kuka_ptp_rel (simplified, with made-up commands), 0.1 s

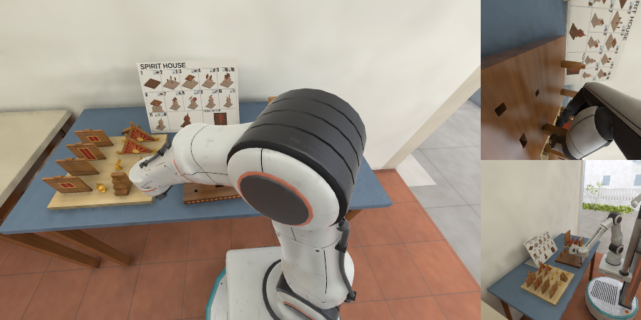R joints -55 12 123 -92 92 38, 451 160 52, 5 -84 -55, 100 7 -2, 6, tips 23 46 177, 22 83 179, 9 64 89, -15 61 79, -31 60 72. Torso joints 354. Base. Head -4 51. Camera 17 152 615, 63 -4 -78, -7 -100 0

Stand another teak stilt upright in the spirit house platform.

GRIP(8.5)
SET_thumb({thumb_x 0.0, thumb_y -0.9, thumb_z 0.1})
SET_index({index_x -0.3, index_y 1.4, index_z -0.1})
